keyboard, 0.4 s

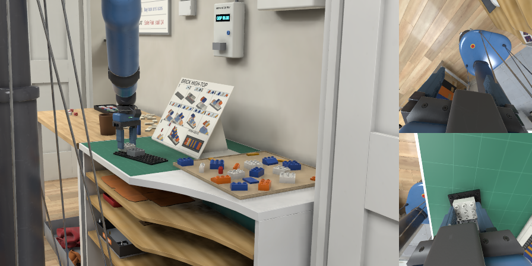R -272 413 1848, 0 100 -1, 70 1 72, 46. L -573 351 1535, -2 100 -8, 90 -1 -43, 94. Base. Camera 451, 0 19 98, 100 -1 0

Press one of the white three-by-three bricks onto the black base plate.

R> d4 f4 s3 x10
